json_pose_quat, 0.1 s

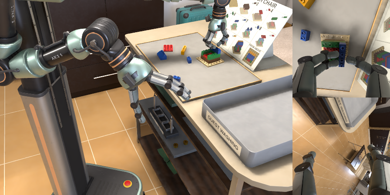R 419 -241 243, 63 -1 -77, 77 9 63, 126, tips 0 -75 146, 12 74 147, -12 74 147. L 515 472 76, 0 1 -100, 74 67 0, 15, tips 0 19 130, 12 -13 131, -12 -13 131. Base. Camera 551 -833 712, -23 78 -59, 96 26 -3
{"right": {"position": [0.419, -0.241, 0.243], "rotation": [0.250, 0.637, 0.694, 0.225], "gripper": 0.126, "thumb": [0.000, -0.075, 0.146], "index": [0.012, 0.074, 0.147], "middle": [-0.012, 0.074, 0.147]}, "left": {"position": [0.515, 0.472, 0.076], "rotation": [0.003, -0.405, -0.914, -0.002], "gripper": 0.015, "thumb": [0.000, 0.019, 0.130], "index": [0.012, -0.013, 0.131], "middle": [-0.012, -0.013, 0.131]}, "base": [0.000, 0.000, 0.000]}

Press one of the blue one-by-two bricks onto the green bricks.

{"left": {"position": [0.513, 0.471, 0.085], "rotation": [0.004, -0.401, -0.916, -0.001], "gripper": 0.019, "index": [0.012, -0.018, 0.131], "middle": [-0.012, -0.018, 0.131]}}
